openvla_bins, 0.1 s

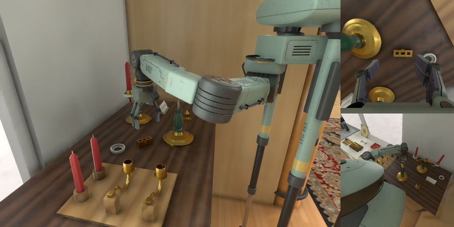R -95 33 809, 1 92 38, -81 24 -54, 88. Base. Camera 440, 0 -92 -38

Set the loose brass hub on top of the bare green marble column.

126 137 127 128 128 128 186 128 128 128
